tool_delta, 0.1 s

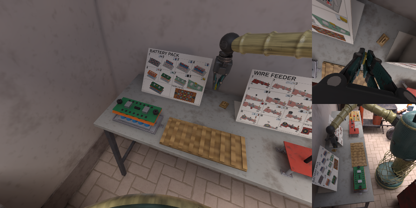R 339 485 676, 1 100 0, 94 -1 -34, 8. Base. Camera 667, 0 68 73, 100 0 0

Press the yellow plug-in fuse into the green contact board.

R467447499501500476492 B500500500
